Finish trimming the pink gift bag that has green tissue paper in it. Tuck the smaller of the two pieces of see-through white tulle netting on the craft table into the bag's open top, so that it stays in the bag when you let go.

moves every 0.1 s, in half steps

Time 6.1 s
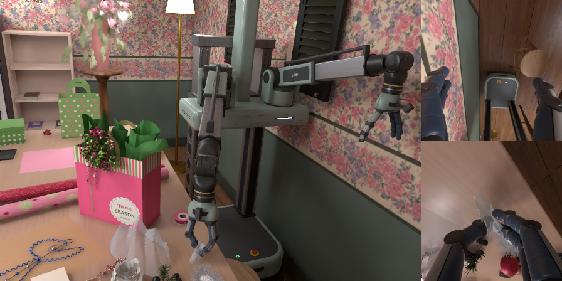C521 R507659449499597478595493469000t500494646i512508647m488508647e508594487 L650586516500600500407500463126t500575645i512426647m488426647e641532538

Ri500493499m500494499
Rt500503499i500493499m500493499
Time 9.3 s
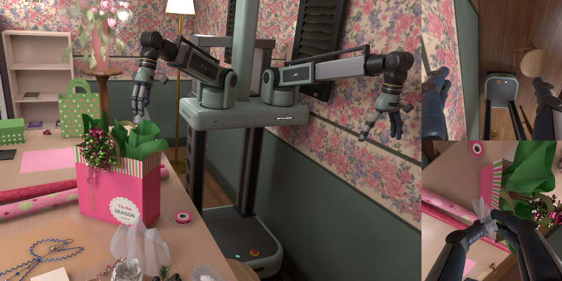C521 R445582527490593464476463410000t500495647i512506648m488506647e465535567 L650586516500600500407500463126t500575645i512426647m488426647e641532538

R380522508465534497500
R395526500464530499500
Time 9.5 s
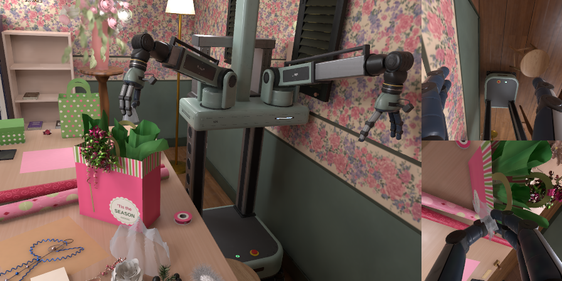C521 R435584528487589457467455417000t500495647i512506648m488506647e458538571 L650586516500600500407500463126t500575645i512426647m488426647e641532538

R412526495468524501500
R433524493472518501500
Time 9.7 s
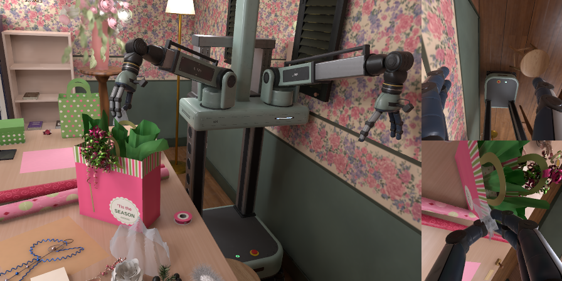C521 R427586527484585450461448424000t500495647i512506648m488506647e454541574 L650586516500600500407500463126t500575645i512426647m488426647e641532538

R451520494478514502500
R471512495
